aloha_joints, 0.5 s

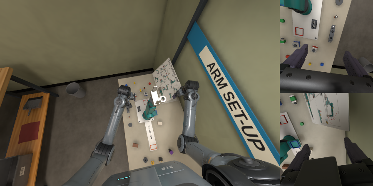R joints 2 0 24 98 -4 -101 -20, 415 -402 1044, 0 0 -100, 0 -100 0, 94. L joints 12 -6 -25 86 -2 -99 27, 461 42 1049, 0 0 -100, 0 100 0, 94. Torso joints 712. Base. Camera 215 -11 1819, 36 -7 -93, -19 -98 0
[0.203, -0.102, -0.429, 1.502, -0.040, -1.729, 0.480, 1.00, 0.044, 0.005, 0.418, 1.714, -0.074, -1.756, -0.345, 1.00, 0.712, 0.000, 0.000, 0.000]

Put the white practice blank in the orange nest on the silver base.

[0.201, -0.101, -0.429, 1.504, -0.040, -1.730, 0.480, 1.00, -0.031, -0.027, 0.396, 1.744, -0.095, -1.705, -0.363, 0.57, 0.712, 0.000, 0.000, 0.000]
